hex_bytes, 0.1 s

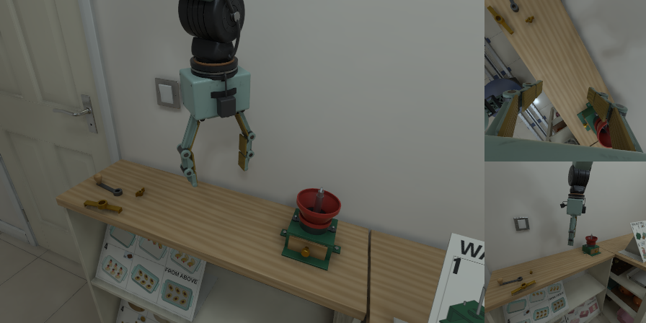R -40 350 583, 3 99 13, 88 -9 47, 121. Camera 1395, 2 49 87, 100 -5 0

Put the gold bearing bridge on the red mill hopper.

8E070A84A8047FD737505
